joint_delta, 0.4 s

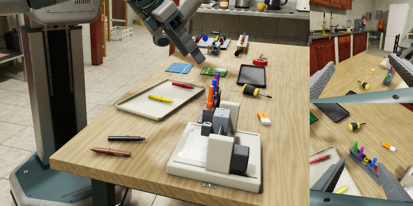R joints 78 19 -75 93 -99 61 -3, 667 114 159, 19 62 -76, 96 -28 1, 76. L joints -18 40 60 132 -84 59 -10, 454 498 297, 93 -37 -7, -35 -92 19, 128. Torso joints 657. Camera 1251 -439 348, -74 55 -38, 59 81 3

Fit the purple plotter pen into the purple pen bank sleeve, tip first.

R511496494495507521502500
